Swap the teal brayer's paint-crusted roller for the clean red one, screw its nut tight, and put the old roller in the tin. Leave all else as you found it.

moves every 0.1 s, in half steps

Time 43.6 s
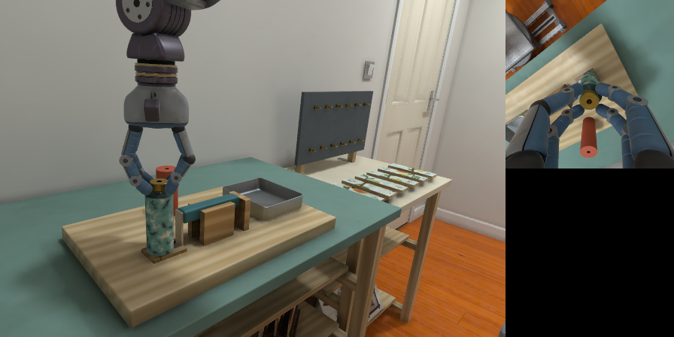C516 R467544380500600500401500489018t519483647i518517647m482517647r482483647e547441351

R500500500501614498500
R500500500501614498500
R500500500500614500500
R500500500500616500500
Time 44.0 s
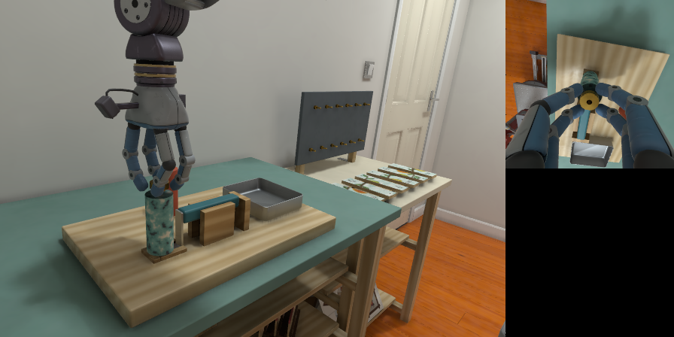C516 R467544380500600500425500566018t519483647i518517647m482517647r482483647e547442351

R500500500500616500500
R500500500500614500500
R502498499502614499500
R500500500502614499500
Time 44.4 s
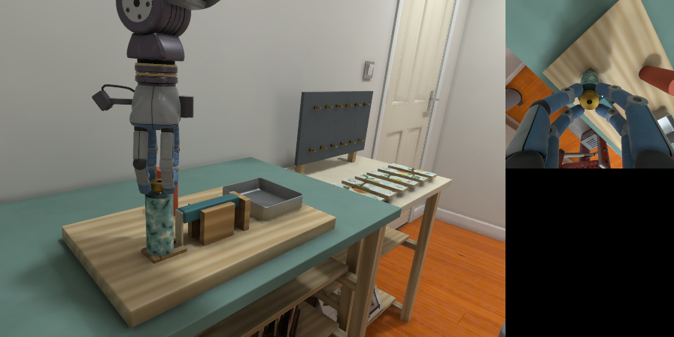C516 R467544380500600500499500600018t519483647i518517647m482517647r482483647e547442351

R500502500500614500500
R500500500500614500500
R500500500500614500500
R500500500500614500500
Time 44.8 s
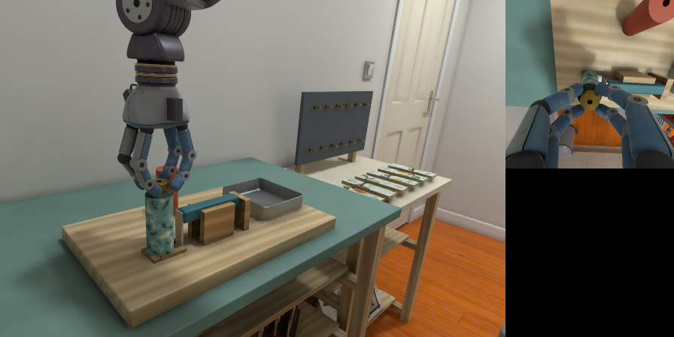C516 R467544380500600500573500568018t519483647i518517647m482517647r482483647e547441351

R500500500500616500500
R500500500501616498500
R500500500501606498500
R500500500500568500500
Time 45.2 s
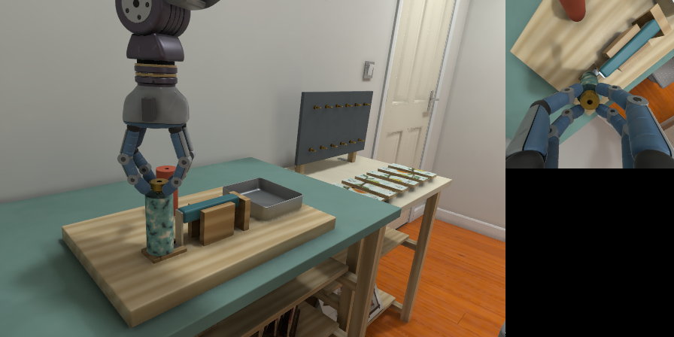C516 R467544380500600500600500493018t519483647i518517647m482517647r482483647e547442351

hold
R500500500500504500500
hold
hold
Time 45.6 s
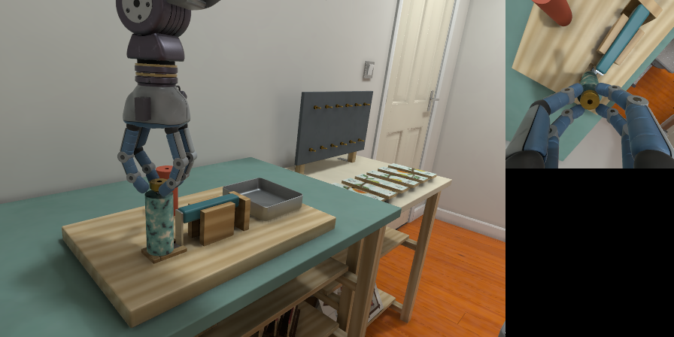C516 R467544380500600500598500481018t519483647i518517647m482517647r482483647e547441351

R500500500500498500500t500502500i500498500m500498500r500502500
Rt500505500i500495500m500495500r500505500
R500500500500496500500t500505500i500495500m500495500
R500500500500494500500t500505500i500495500m500494500r500505500
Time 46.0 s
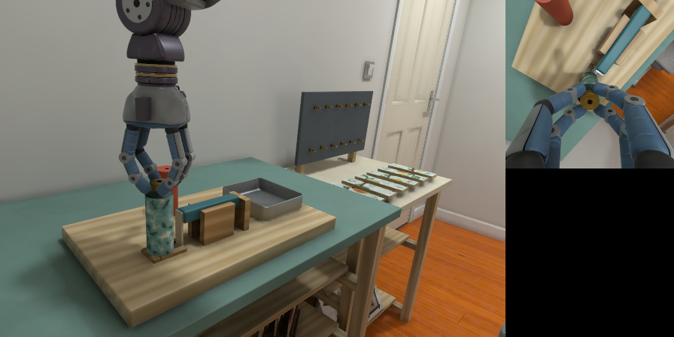C516 R467544380500600500599500483009t519488647i518513647m482513647r482487647e547441351

R500500500500488500500t500502499i500497499m500497499r500503499
R500500500500474500500t500504498i500492497m500493497r500507497
R500500500500440500500t500507496i500488494m500488494r500511494
R500500500500406500500t500507497r500511495
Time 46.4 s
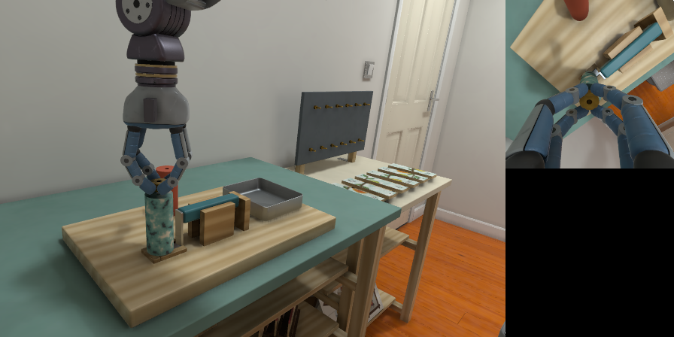C516 R467544380500600500599500515002t519491645i518509645m482508645r482491645e547442351

R500498500500390500500i500490495
R500498500498386501500t499505498
R500498500498386501500
R498498501498386501500
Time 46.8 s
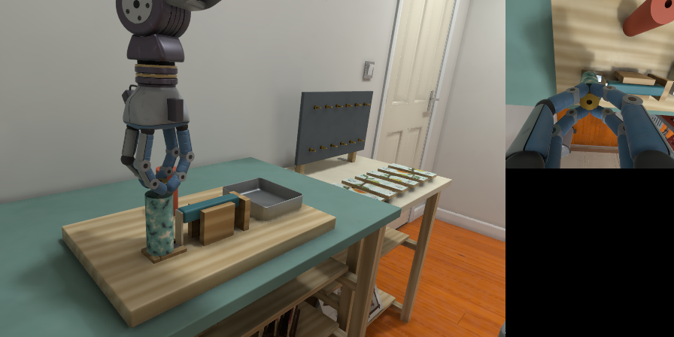C516 R467544380500600500556500583001t519492645i518508645m482508645r482491645e547442351

R500498500501384502500
R500498500501384502500
R499498498500386500500
R498498501500386500500
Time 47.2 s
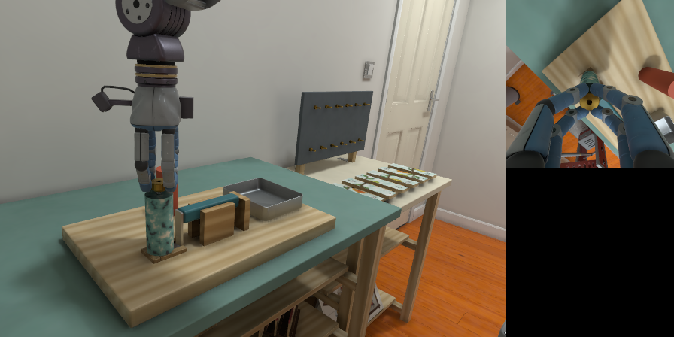C516 R467544380500600500476500597001t519492645i518508645m482508645r482491645e547442351

R500498500498386501500
R500498500498386501500
R500498500500384500500
R500498500500384500500
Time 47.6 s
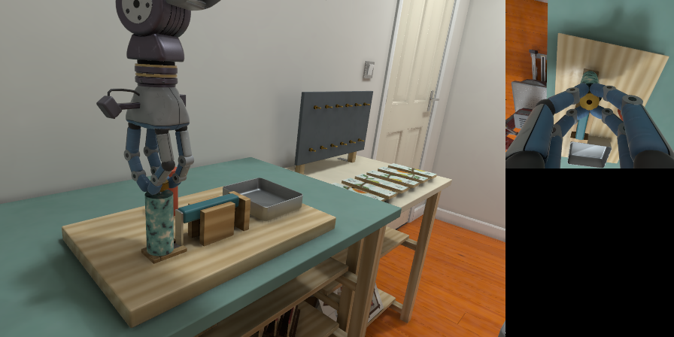C516 R467544380500600500412500547001t519491645i518508645m482508645r482491645e547442351

R500498500500386500500
R500498500500386500500
R500498500500386500500
R500498500498386501500
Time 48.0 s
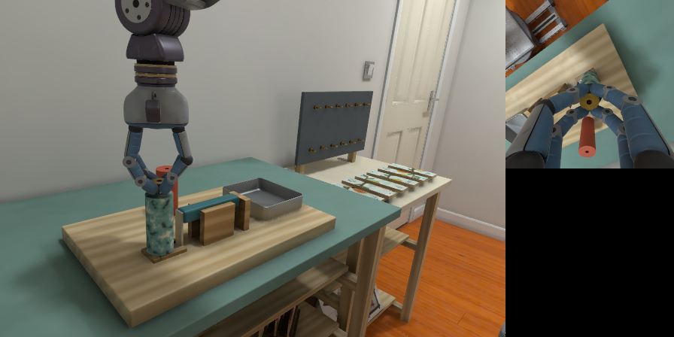C516 R467544380500600500406500466001t519491645i518508645m482507645r482491645e547442350

R500498500498384501500
R500498500500384500500
R500498500500386500500
R500498500500386500500
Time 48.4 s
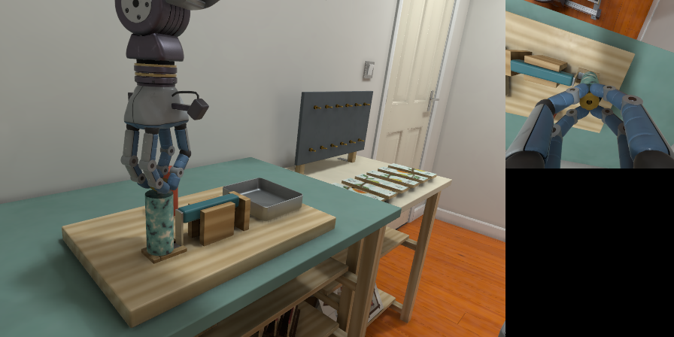C516 R467544380500600500462500408001t519491645i518508645m482508645r482491645e547442351

R500498500500386500500
R500498500500384500500
R500498500498384501500
R500498500498386501500
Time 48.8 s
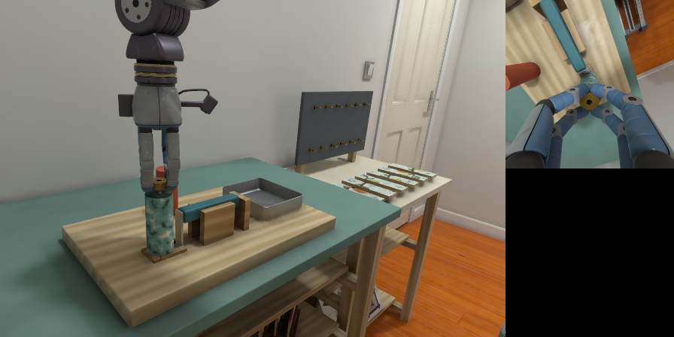C516 R467544380500600500544500410001t519491645i518508645m482507645r482491645e547442351

R500498500501386502500
R500498500501392502500
R500498500500432500500
R500498500500474500500
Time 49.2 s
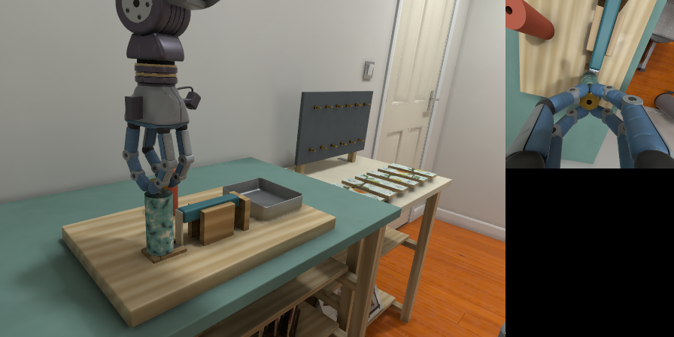C516 R467544380500600500587500451001t519491645i518508645m482507645r482491645e547442351

hold
hold
Ri500491496
R500498500500502500500t499502499i500495498m500496498r500505498
R500498500500504500500t499496500i500502500m500503500r500498500
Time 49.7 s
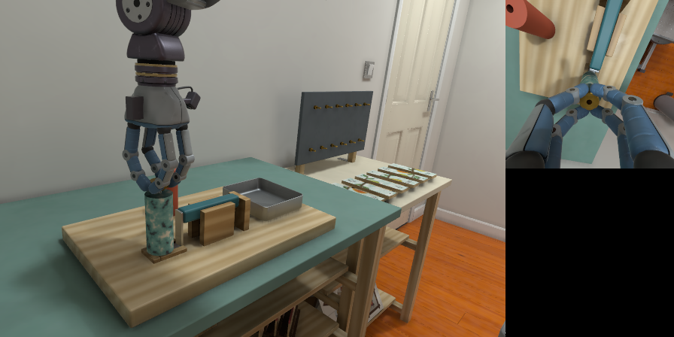C516 R467544380500600500587500451002t519491645i518509645m482508645r482491645e547441351

R500498500500506500500t500493501i500507501m500508501r500493501
R500498500500512500500t500493502i500508502m500509502r500492502
R500500500500526500500t500494502i500508502m500508502r500493502
R500502500500556500500t500498501i500504501m500504501r500497501
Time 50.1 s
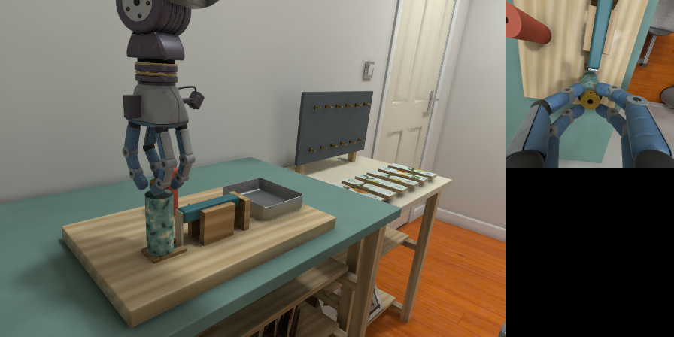C516 R467544380500600500579500439018t519483647i518517647m482517647r482483647e547441351

R500502500499586498500i500501500m500501500
R500500500499602498500m500499500
R500500500500606500500i500499500
R502500499500606500500
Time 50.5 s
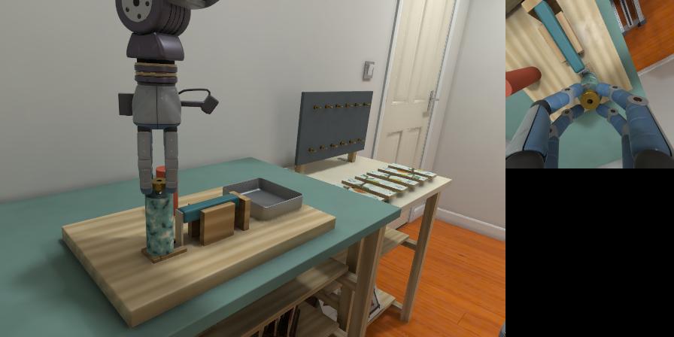C516 R467544380500600500517500401018t519483647i518517647m482517647r482483647e547442351

R500500500500606500500
R500500500500606500500
R500500500500606500500
R500500500499604498500
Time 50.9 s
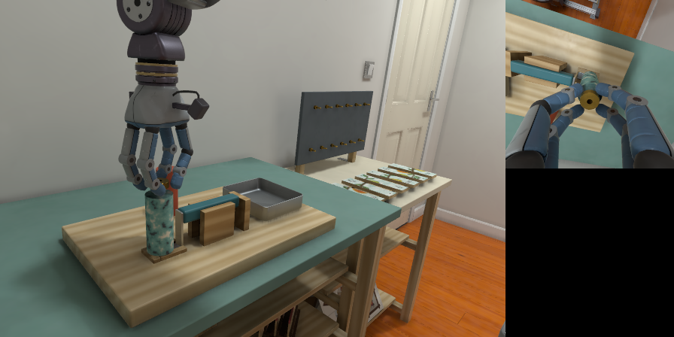C516 R467544380500600500443500418018t519483647i518517647m482517647r482483647e547441351

R500500500499604498500
R500500500502606499500
R500500500502606499500
R500500500500606500500
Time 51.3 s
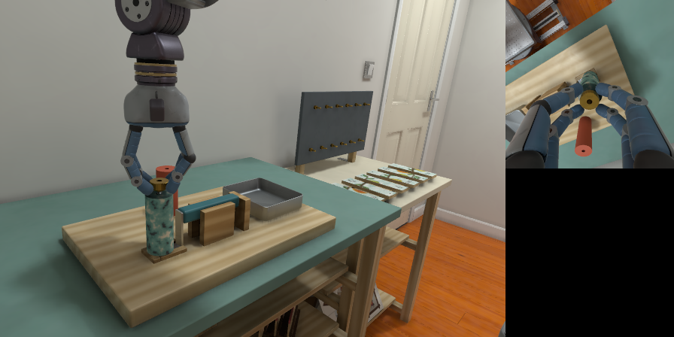C516 R467544380500600500402500480018t519483647i518517647m482517647r482483647e547441350

R500500500500598500500
R500500500500562500500
R500500500500524500500
hold
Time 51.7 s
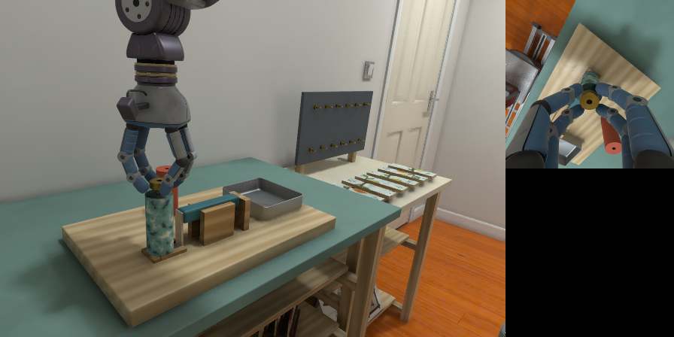C516 R467544380500600500402500518018t519483647i518517647m482517647r482483647e547442351

hold
Rt500503500i500497500m500498500r500502500
R500500500500498500500t500507500i500494500m500494500r500506500
R500500500500496500500i500494500
R500500500500494500500t500505500i500495500m500495500r500506500
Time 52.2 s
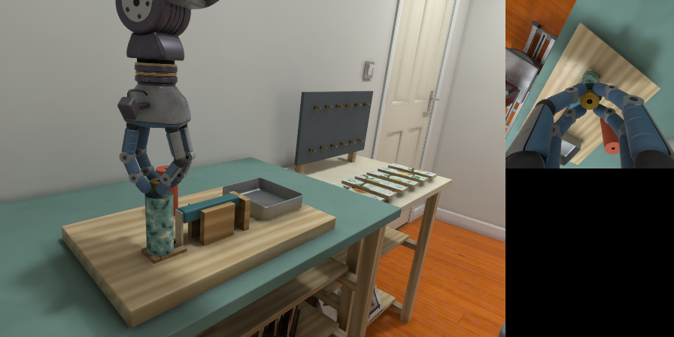C516 R467544380500600500401500516008t519488648i518512647m482512647r482488647e547441351

R500500500500488500500t500504498i500495498m500496498r500504498
R500500500500474500500t500507496i500491495m500492496r500508496
R500500500500444500500t500505497i500493496m500494497r500505497
R500500500500414500500t500506498i500492497m500493497r500506498
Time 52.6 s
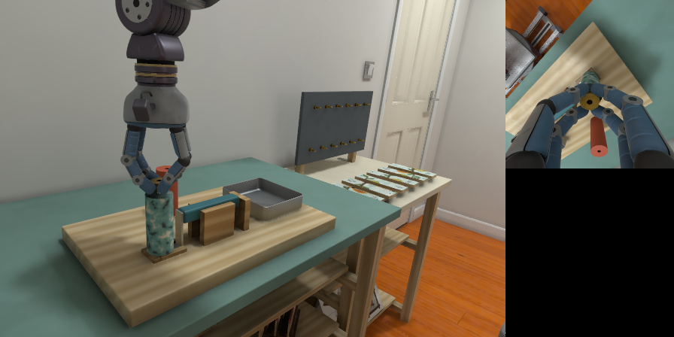C516 R467544380500600500401500486002t519491646i518510646m482509645r482491645e547442351

R500498500498398501500m500493498r500507498
R500498500498394501500t499506498i500491497m500492497r500508497
R500498500500394500500t499507497i500489496m500491496r500509496
R500498500500394500500r500509496
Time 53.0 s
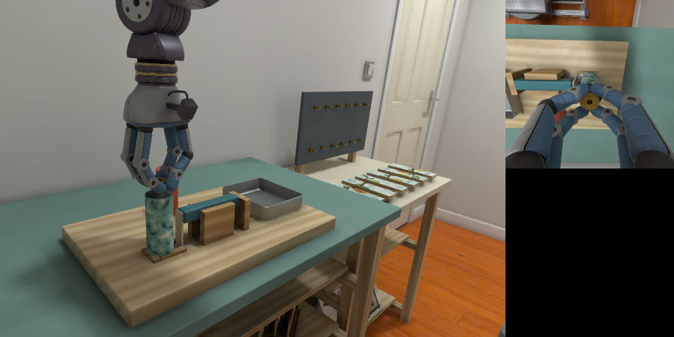C516 R467544380500600500439500421000t519492646i518508646m482508645r482492645e547441351

R500500500500394500500t499506497i500490496r500508497
R500500500500394500500i500492496m500493497r500507497
R500500500500394500500t499505498i500492497m500494498r500506498
R500500500498394501500i500493497
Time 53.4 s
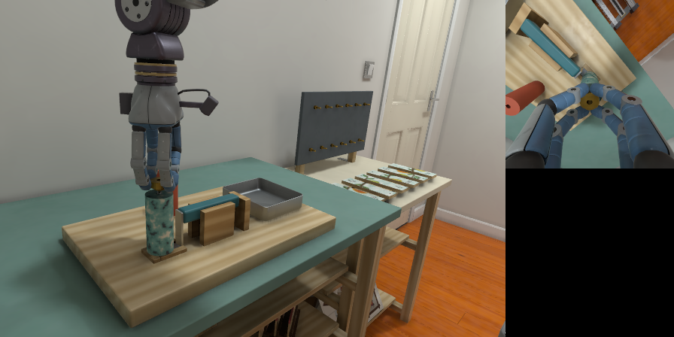C516 R467544380500600500511500401001t519492646i518509646m482508646r482491645e547442351

R500500500498394501500i500492496m500493497r500507497
R500498500501396502500
R500498500501396502500t499505498i500494498m500494498r500506498
R500498500500402500500m500495498r500505498
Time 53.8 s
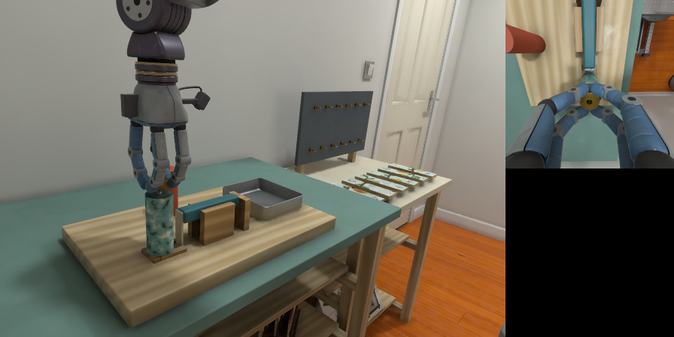C516 R467543380500600500577500436001t519492646i518509646m482508646r482491646e547441351

R500498500500436500500
R500496500t500504498
R500492500500496500500t500503499i500495498m500497499r500503499
R500492500t499502499i500496498r500502499
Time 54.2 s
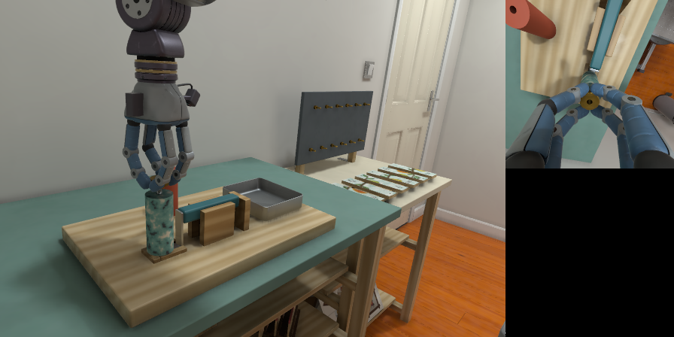C516 R467542380500600500588500452001t519492646i518509646m482508646r482491646e547441350

R500492500
R500494500
hold
R500498500t500505498i500494498m500495498r500505498
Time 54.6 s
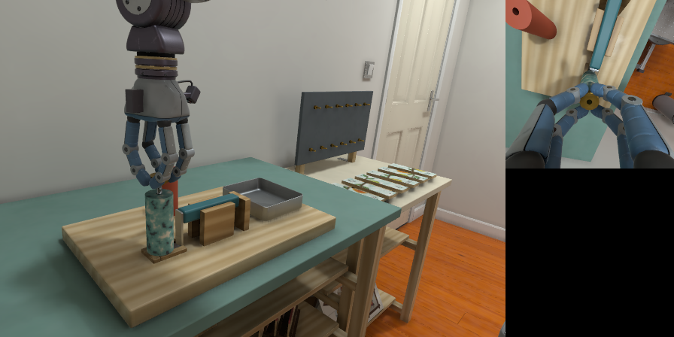C516 R467542380500600500588500452002t519491646i518509646m482508646r482491646e548441350

Rt500506497i500493497m500493497r500507497
Ri500492497
hold
Rt499506497i500490496m500492496r500508496
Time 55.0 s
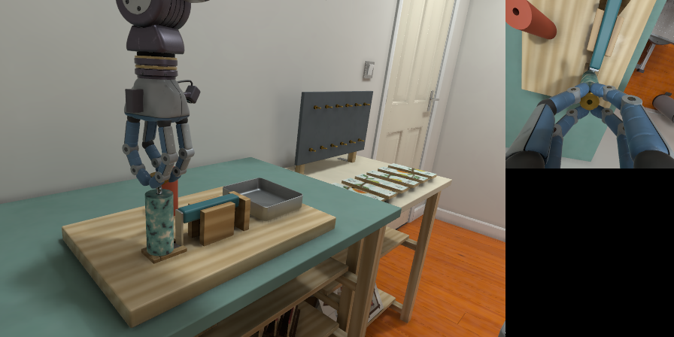C516 R467541380500600500588500452001t519492646i518509646m482508646r482491645e548441350

Rt499507497i500489495m500491495r500510496
Rm500490495
R496498501t499508497i500488495r500510496
R480496510
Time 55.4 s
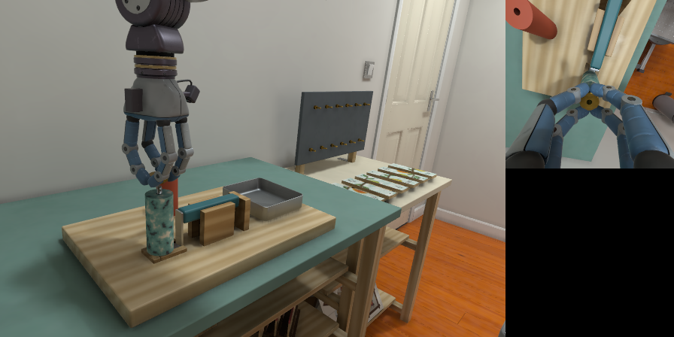C516 R466541380500600500588500452000t519492646i518508646m482507645r482492645e547441350

R458492522
R434490533i500490495m500491496r500509496
R418488541t499506497i500491496m500493497r500508497
R412496543500502500500t499505498i500492497m500494498r500506498
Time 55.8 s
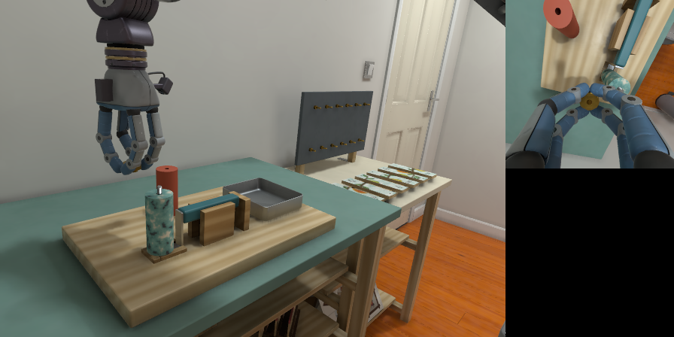C516 R452539387500600500588500452000t519492646i518508646m482507645r482492645e539451354

R416510542t499504498i500493497m500495498
R436544532i500494497r500505498
R458578522t499504498i500494498m500496498
R480596510t499504498i500495498r500504498
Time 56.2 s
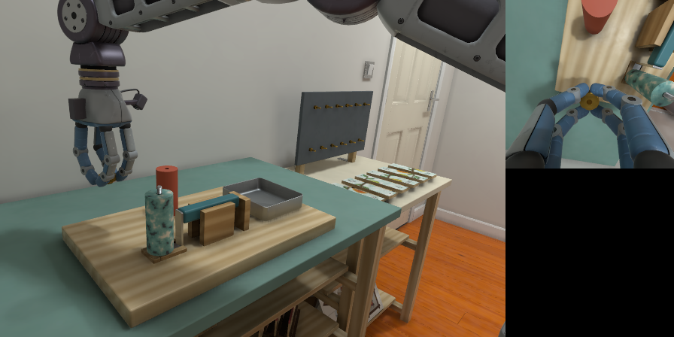C516 R440550393501600500587499451001t519492646i518509646m482508645r482491646e527472360

R495600504501502502500i500494498m500495498r500505498
R502594499t499505498i500492497m500494498r500506498
R500584500t499506497i500491496m500492497r500508497
R500564500i500490496m500491496
